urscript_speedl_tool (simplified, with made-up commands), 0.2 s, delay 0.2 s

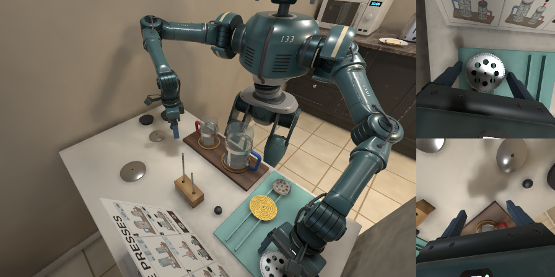R -140 513 611, 0 100 0, -23 0 97, 90. L 182 592 128, -28 94 -19, -56 0 83, 99. Base. Camera 1424, 0 68 73, 100 0 0

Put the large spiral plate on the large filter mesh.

right: speedl(in_tool([0.000, 0.000, 0.000, 0.00, 0.00, 0.00]), a=5)
right: rq_move(47)
left: speedl(in_tool([-0.002, 0.000, 0.002, 0.00, 0.00, 0.00]), a=5)
left: rq_move(64)
set_base([0.000, 0.000, 0.00])
